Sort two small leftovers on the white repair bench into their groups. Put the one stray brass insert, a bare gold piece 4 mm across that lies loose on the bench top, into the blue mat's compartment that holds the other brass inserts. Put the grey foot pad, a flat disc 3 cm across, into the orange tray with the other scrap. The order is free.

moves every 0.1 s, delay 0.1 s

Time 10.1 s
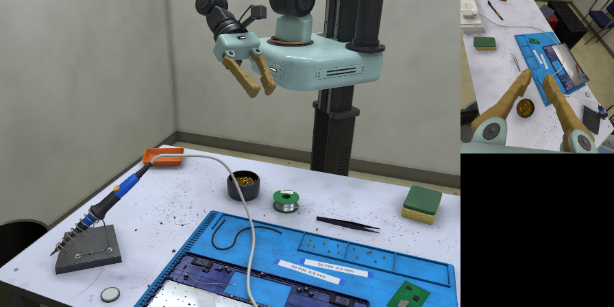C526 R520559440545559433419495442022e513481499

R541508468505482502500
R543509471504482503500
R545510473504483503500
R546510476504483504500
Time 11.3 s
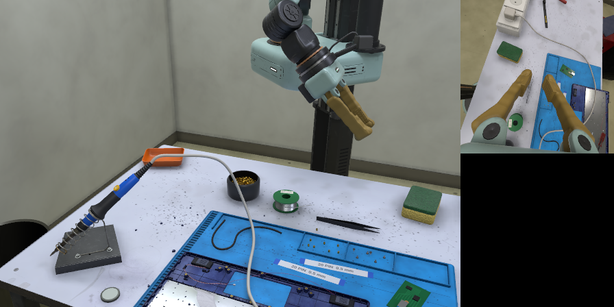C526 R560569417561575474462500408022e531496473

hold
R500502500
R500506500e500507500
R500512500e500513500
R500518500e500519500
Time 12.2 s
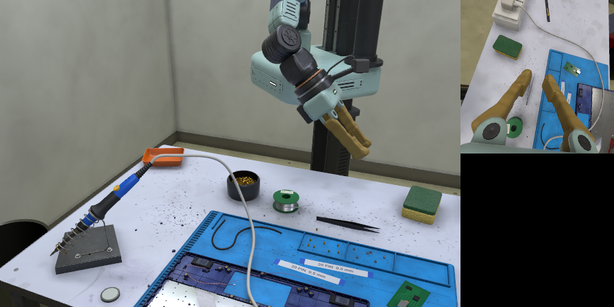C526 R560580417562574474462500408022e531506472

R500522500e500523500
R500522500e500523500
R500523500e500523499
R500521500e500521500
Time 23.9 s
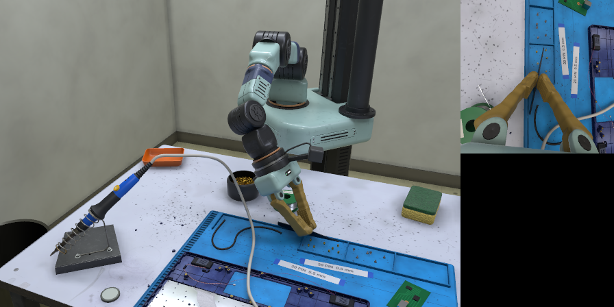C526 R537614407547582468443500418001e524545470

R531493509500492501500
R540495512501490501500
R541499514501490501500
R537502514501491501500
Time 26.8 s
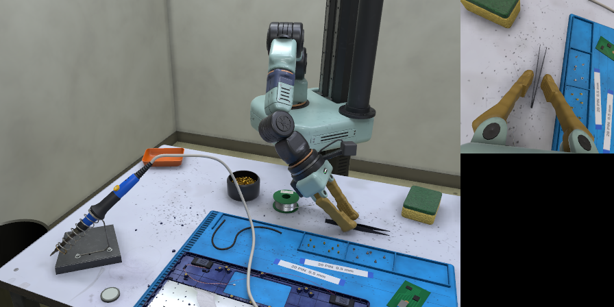C526 R559617417563573474462500408016e530541470

R492500503494500486500
R493500503495500488500
R496500502497500493500
R499501501498500497500
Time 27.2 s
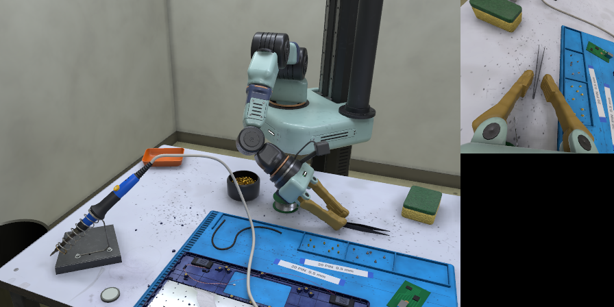C526 R555616418576557469462500408016e523546470

hold
hold
hold
R500501500501500500484
hold
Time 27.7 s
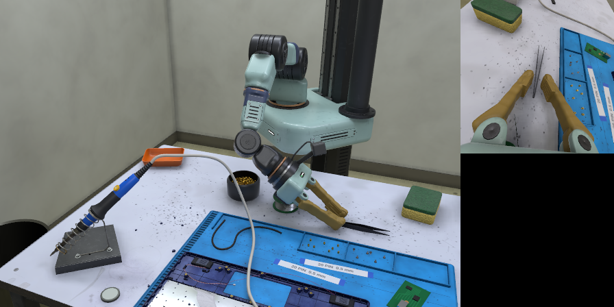C526 R555616418577556468462499408016e522547470

hold
hold
hold
hold
hold
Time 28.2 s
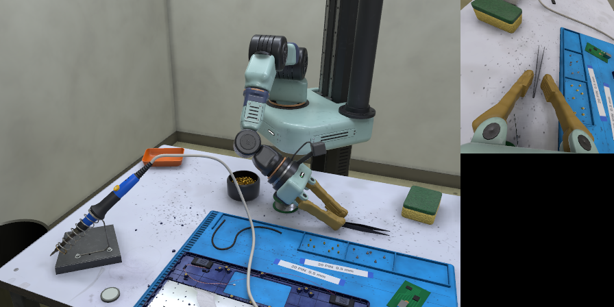C526 R555616418577556468462500408015e522547470

hold
hold
hold
R500497500
R500493500
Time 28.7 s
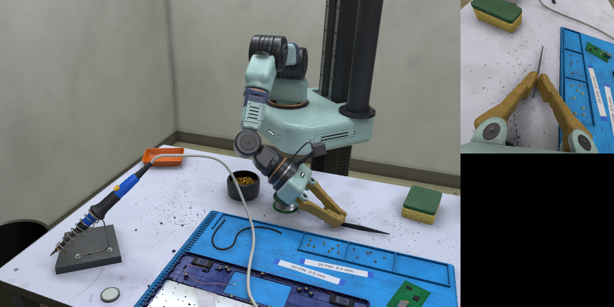C526 R555617418577556468462500408001e522547470

R496486502500502500500
R489480503501505500500
R480476506502509499500
R472475509503513499500
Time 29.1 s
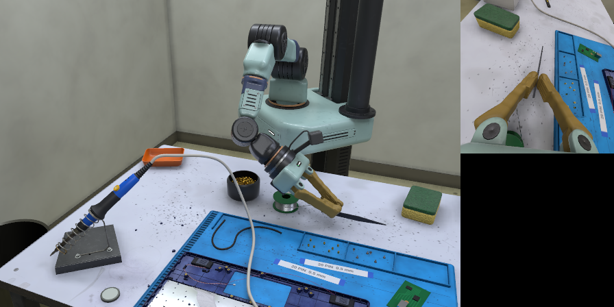C526 R552610419575556465457501410001e521542472

R467475512504516498500
R465476515504518498500
R466478517504518498500
R468479518504519498500
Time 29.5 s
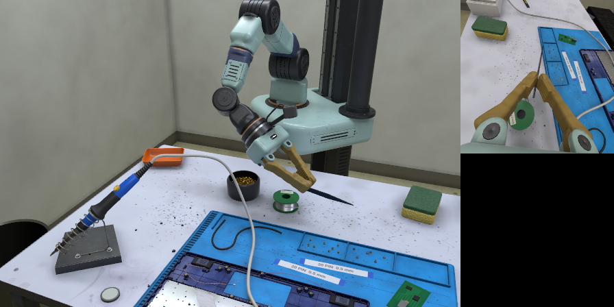C526 R538599424566557450436506423001e518530482

R470481519504519498500
R472482520504519497500
R474484520504519497500
R475486519503519497500
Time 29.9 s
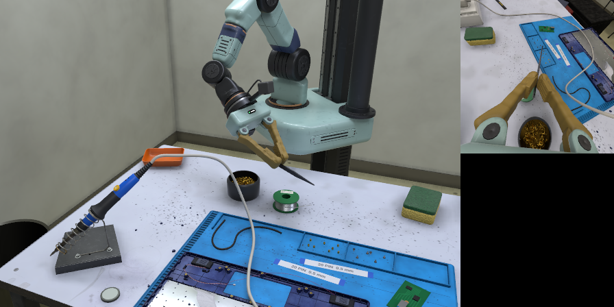C526 R525591432552558437418513445001e518521494

R475488519503519497500
R476490519503519498500
R476493519503519498500
R476495519502519497500
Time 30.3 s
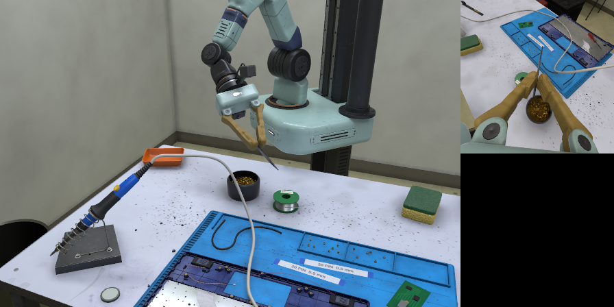C526 R516587440537559428407517467001e521515504

R477498518502519496500
R477500517503519496500
R477502517503519496500
R478503516503519495500
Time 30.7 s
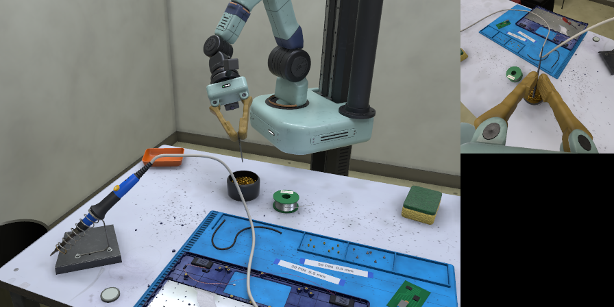C526 R505585448516560422403524498001e525512510

R479505513502518494500
R480506511502517492500
R481507508502517491500
R482507505501517490500
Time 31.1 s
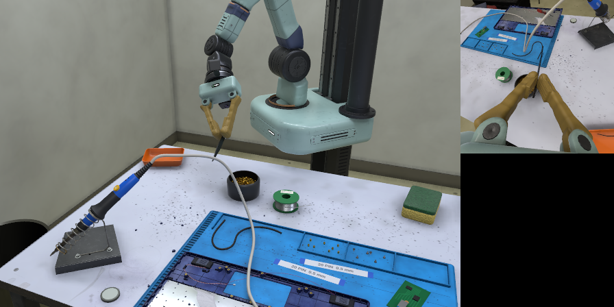C526 R496587454502561421409533524001e525512513

R484508501500516489500
R485508498499515488500
R487508494499514487500
R488509492499513486500
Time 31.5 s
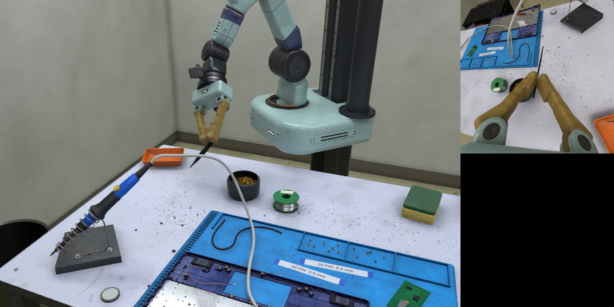C526 R489591454495561421423548543001e521513512

R489509489498513486500
R490509486497513486500
R491509484496512485500
R491508482495511485500
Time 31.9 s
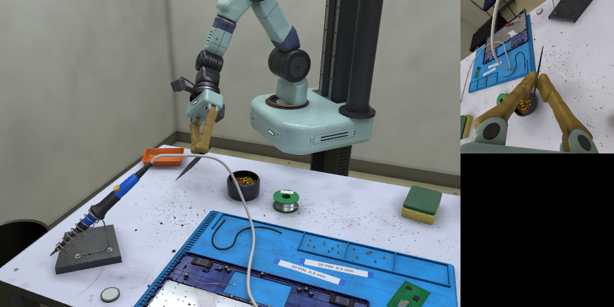C526 R485595448493560421445564554001e515516508

R491508480494511485500
R492508478494511485500
R492507477494511485500
R492506476493510486500
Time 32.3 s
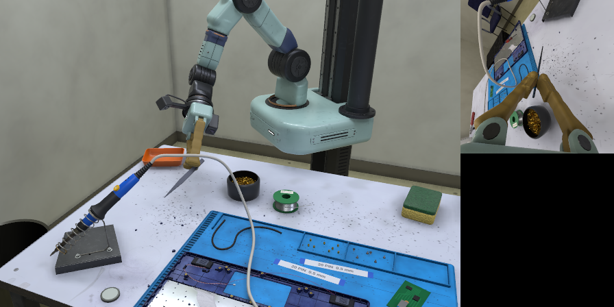C526 R481599439493556417470578555001e509522502

R493506476492510486500
R494506475492509486500
R494506474493508488500
R495506473494506491500
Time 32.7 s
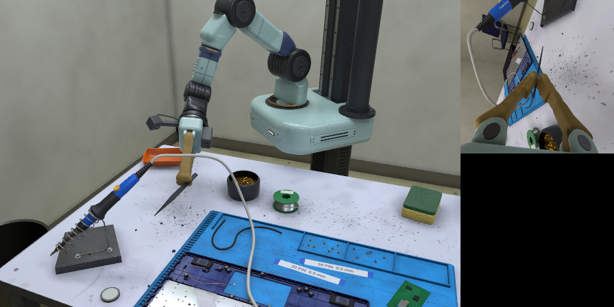C526 R478602428493548413495587549001e505529496

R497508472495504495500
R498510471497502498500
R497509470
R495506470
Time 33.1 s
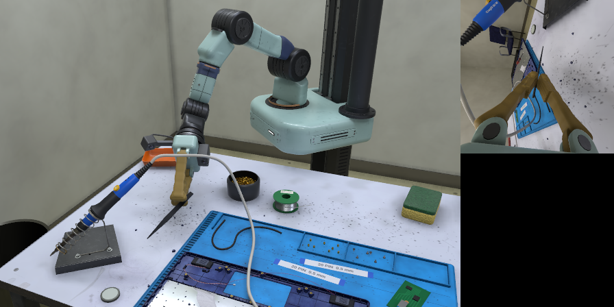C526 R477606416492544411504590544001e503536488

R493504470
R493501472
R495499482
hold
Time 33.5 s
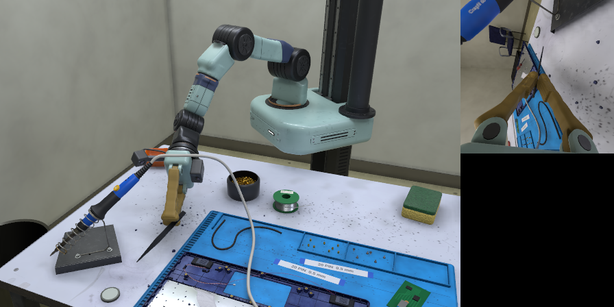C526 R474607404492544411504590544001e504544482

hold
hold
R495500487499500500500
R490501475498500500500
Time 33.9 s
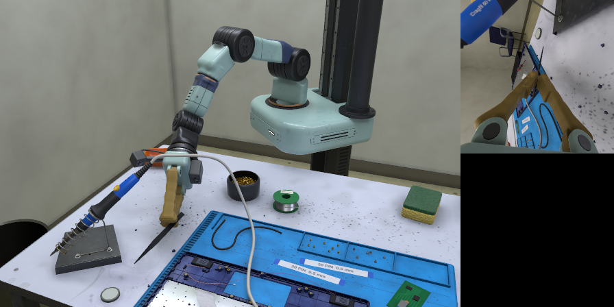C526 R474607403491544410504590544001e504545482

R489502473497500500500
R489502477497500500500
R492501483498500501500
R495500490498501501500
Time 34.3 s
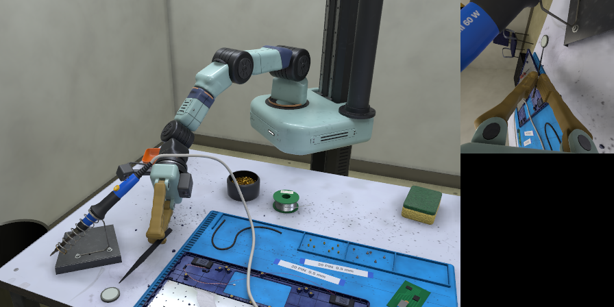C526 R470608392492541409504591540001e503556478

R497499496
hold
hold
R500500500
hold
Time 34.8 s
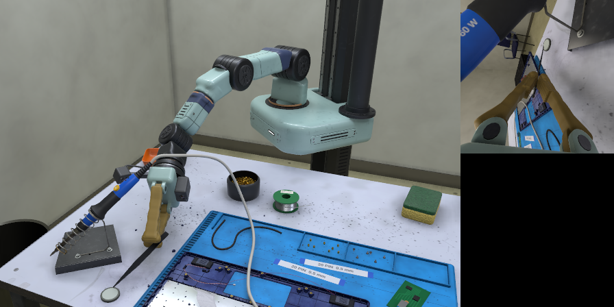C526 R469608390491539409504592539001e503559478

R499501499
R498502499
R497504499
R497505499
R498505499
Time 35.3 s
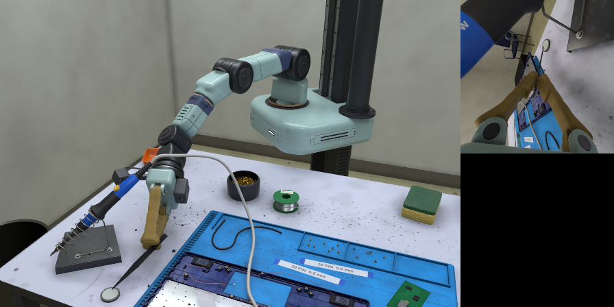C526 R468609390491539408504592539001e503561478

R499505499
R499504500
R500503502
R502502504
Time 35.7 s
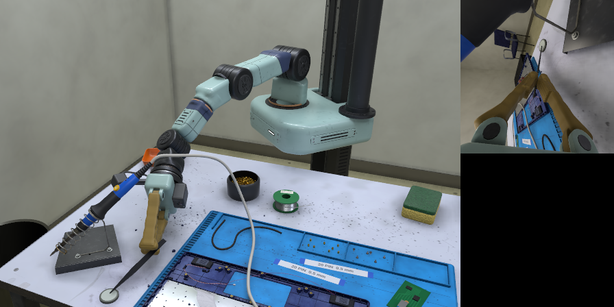C526 R467611389491539408504592539001e503565478

R504500508501500500500
R506499513503499499500
R508498518503499499500
R511498523503500500500
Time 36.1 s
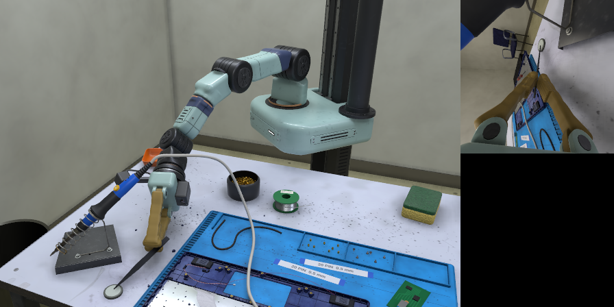C526 R469611393491541409504591541001e503559478

R512499527
R512500530
R511500532501500499500
R509500532
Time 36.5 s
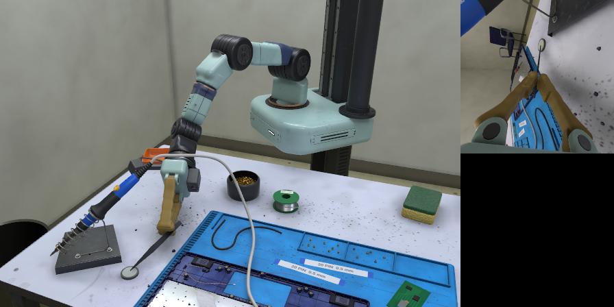C526 R473611404491543410504590543001e503548481

R506501533
R504501533
R502501533
R499500533
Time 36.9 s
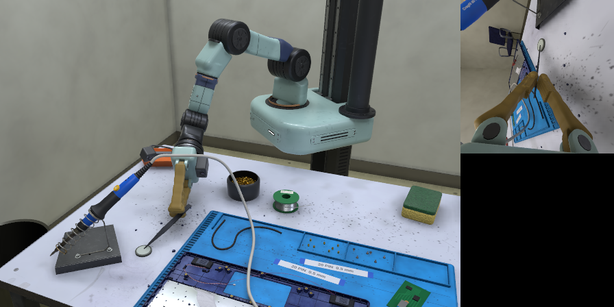C526 R476611418491544411504590543001e501541487

R496500533
R495501533
R494501533
R495501534
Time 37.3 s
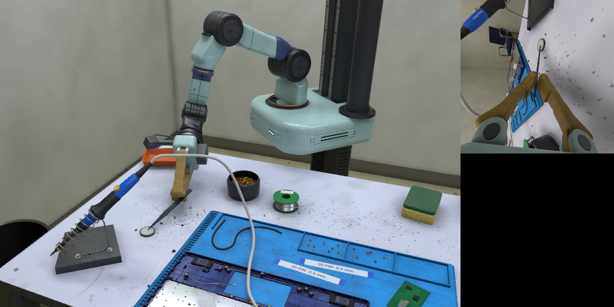C526 R475611432491544410504590543001e497538495

R498500534
R501500533
R503501533
R506501533
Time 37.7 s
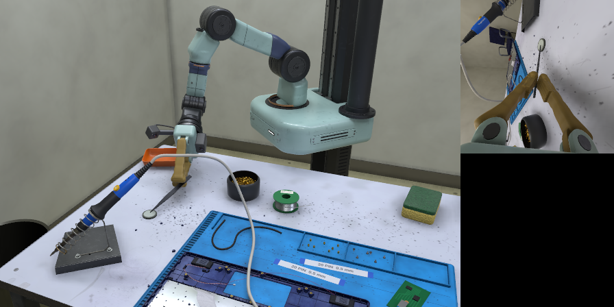C526 R474611447491544410504590543001e494537504

R509501533
R511501532
R512500531
R514501530
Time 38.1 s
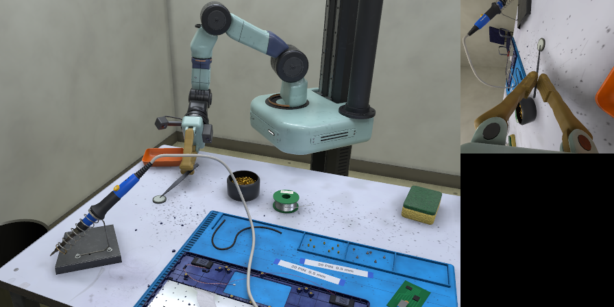C526 R477611461491544410504590543001e493535515

R515501530
R516501530
R517501530
R517501529
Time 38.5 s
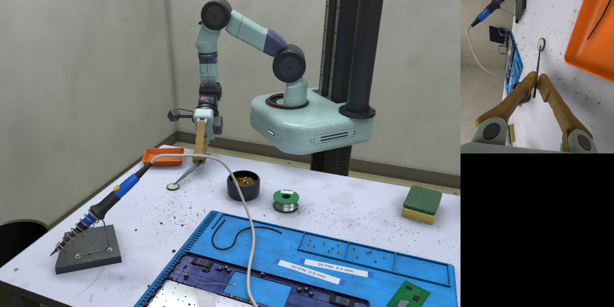C526 R483611474490543410504590543001e494534526

R518501529
R518501529
R519501528
R519501528500498500500
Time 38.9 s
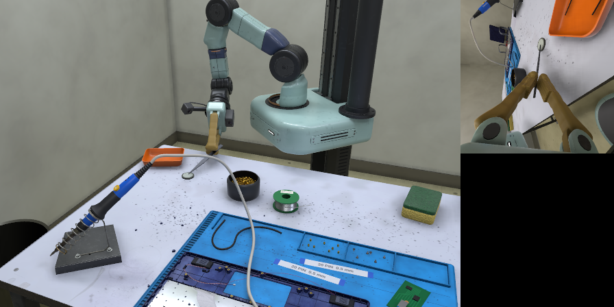C526 R491611486490543410504590543001e498534538

R517501525
R510501515
hold
hold
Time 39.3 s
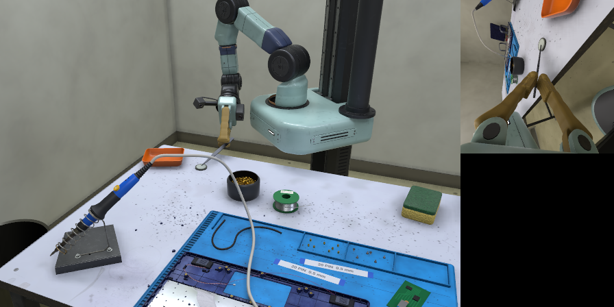C526 R497611496491543410504590543001e504535548

R500501500
R500501501
hold
hold
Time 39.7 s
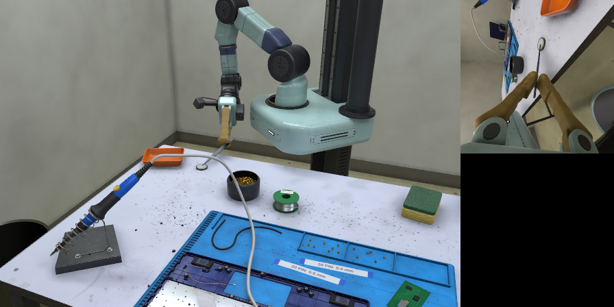C526 R497611496492543410503590543001e503535548

R499497499
R498493499
R496489498501499501500
R495487498503498503500
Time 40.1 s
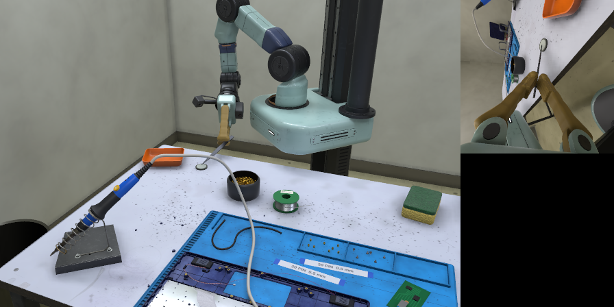C526 R497609496492544410503590543001e504533547

R495489497505497506500
R495493497507495509500
R495496497509493511500
R495498498510492513500
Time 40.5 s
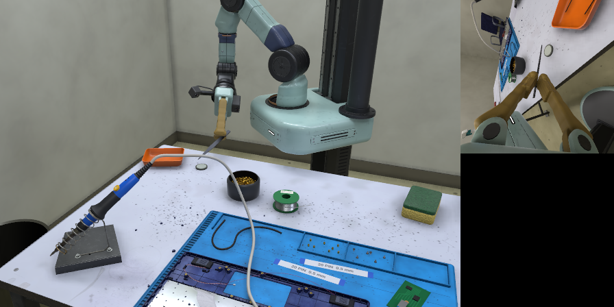C526 R494605494493551414491585551001e507526541

R495499497510491514500
R495499497509491514500
R496499496509490514500
R496498496508490514500
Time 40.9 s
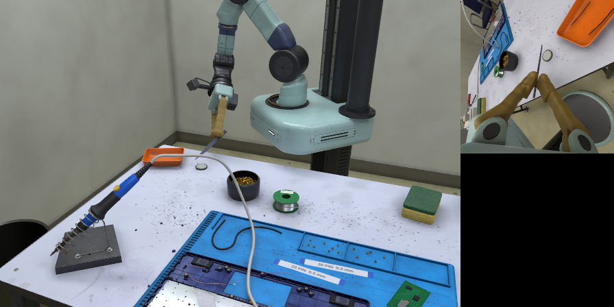C526 R492605493492561421468573560001e510520534

R496497495507489513500
R496496494507489513500
R497496492506488513500
R498496491505488513500
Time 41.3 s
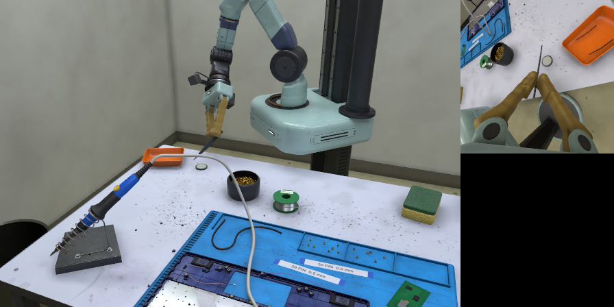C526 R491603491492568427444557560001e514517528

R498496490504487513500
R498495489504486513500
R500495487503485512500
R502496484502485511500
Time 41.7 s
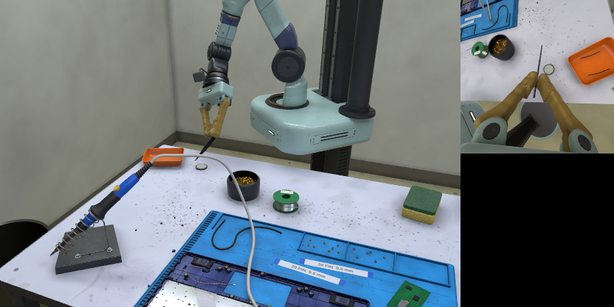C526 R490602486493572431424541550001e517514523

R505496482500484510500
R508496480499484509500
R511496478498483507500
R514497476498482506500
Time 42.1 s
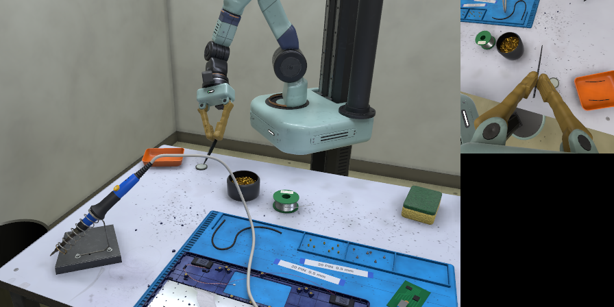C526 R493600478499572430409528530001e518514519

R516498474497482504500
R519499474496482503500
R521499473495481502500
R522500473495481501500
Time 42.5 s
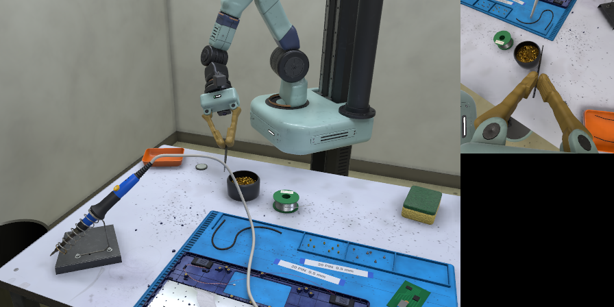C526 R500599467514569429403523503001e517514515

R523501472495481500500
R523501472495481499500
R523502472495482500500
R523503471494482500500
